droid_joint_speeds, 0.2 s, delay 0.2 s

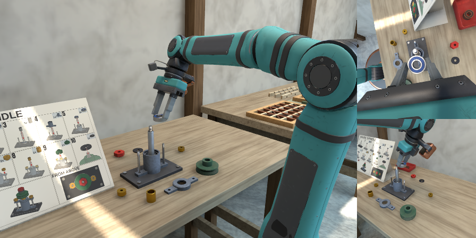R joints 3 -15 109 26 91 78, 488 78 209, -7 44 -89, 99 14 0, 46. Base. Camera -325 541 489, 80 -52 -31, -55 -84 0

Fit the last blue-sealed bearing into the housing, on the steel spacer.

[-0.05, 0.00, 0.07, 0.00, -0.09, 0.01, 0.67, 0.000, 0.000, 0.00]
